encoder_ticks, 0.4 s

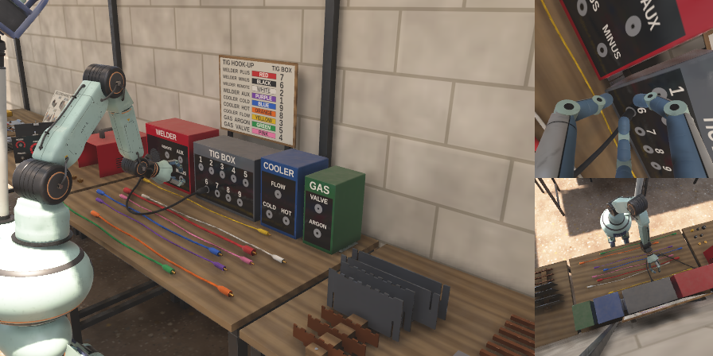R joints -21 35 122 11 -49 54, 578 195 125, 88 20 -43, 40 -80 45, 35, tips 0 -27 146, 21 12 145, -23 13 146. Torso joints 276. Base. Camera -529 -1393 782, 68 66 -33, 70 -71 1
1814,2441,3438,2171,1487,2661,35,0,-27,146,21,12,145,-23,13,146,276,0,0,2048

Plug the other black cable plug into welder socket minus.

1752,2481,3329,2048,1589,2645,40,0,-28,147,23,14,146,-24,14,146,276,0,0,2048
